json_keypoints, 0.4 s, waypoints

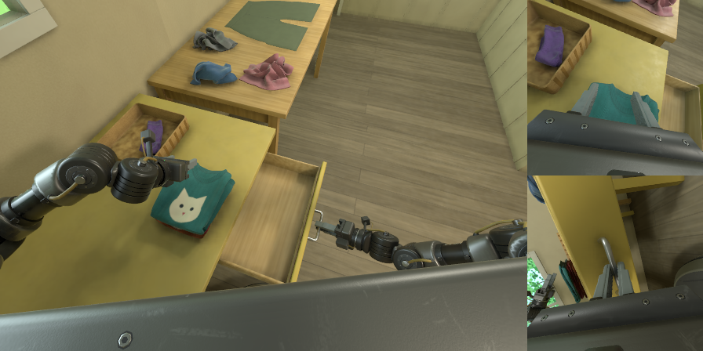R 379 -232 711, 54 73 -41, -24 -34 -91, 11. L 535 193 948, 72 -19 -67, -26 -96 0, 59. Base. Head -6 57. Camera 120 -6 1484, 54 -5 -84, -10 -100 0
{"right": {"points": [314.5, -320.1, 760.6, 383.2, -227.0, 725.1, 375.8, -237.6, 696.7]}, "left": {"points": [449.2, 216.1, 1028.5, 524.8, 154.8, 948.0, 545.5, 230.9, 948.2]}, "base": [0.0, 0.0, 0.000], "head": [-0.100, 1.001]}

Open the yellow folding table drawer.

{"right": {"points": [311.2, -329.4, 760.7, 379.6, -238.1, 721.5, 373.0, -246.7, 698.3]}, "left": {"points": [449.0, 215.4, 1028.8, 524.6, 154.1, 948.2, 545.4, 230.2, 948.4]}, "base": [0.1, 0.0, 0.001], "head": [-0.098, 1.000]}
